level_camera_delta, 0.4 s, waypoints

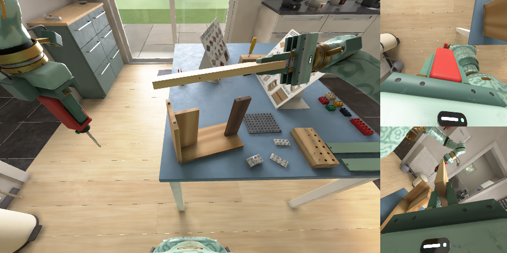R 176 171 333, -97 2 -24, -13 -89 43, 15. L -283 241 241, -2 100 1, 97 2 -23, 42. Base. Head 0 50. Camera 548, 0 77 64, 100 0 0

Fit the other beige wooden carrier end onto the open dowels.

R511514516533497510485 L500499500500500500490 B500500500
